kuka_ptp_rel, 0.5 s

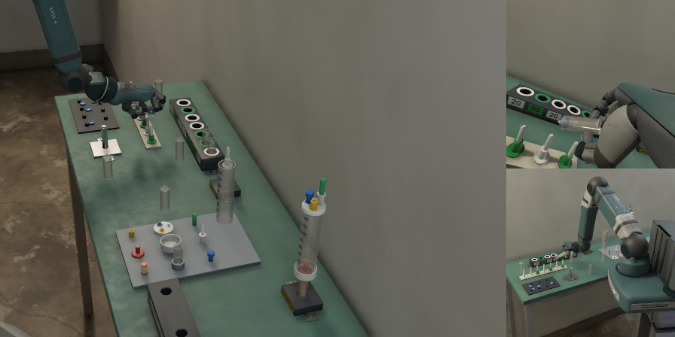R joints 65 51 118 -49 20, 325 -515 93, 35 -28 -89, 13 -93 34, 7, tips 18 31 106, 18 62 108, 6 44 65. Torso joints 771. Base. Camera -1209 -820 980, 83 2 -56, 6 -100 6

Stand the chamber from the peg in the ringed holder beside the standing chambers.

PTP_REL {A1 -0.24, A2 2.87, A3 -15.88, A4 16.09, A5 -41.49}
GRIP(0.0)
